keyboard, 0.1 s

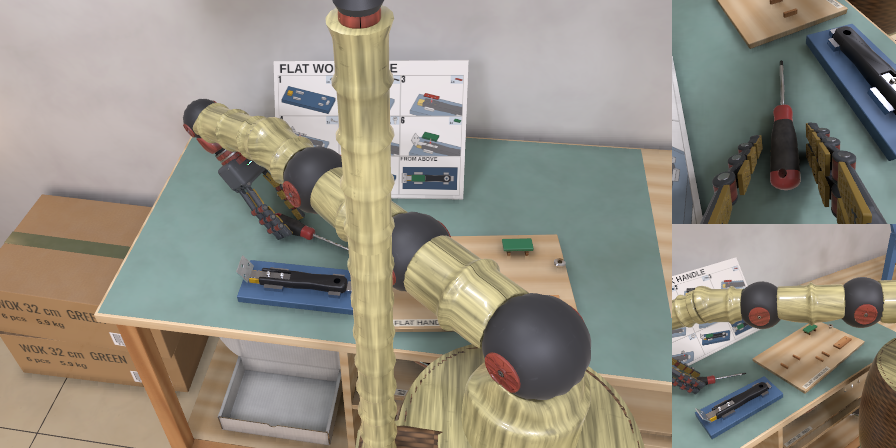R -167 1051 1096, 56 75 -34, -50 -1 -87, 54. Camera 1080, -4 70 72, 100 6 0

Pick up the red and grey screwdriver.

> s1 x40
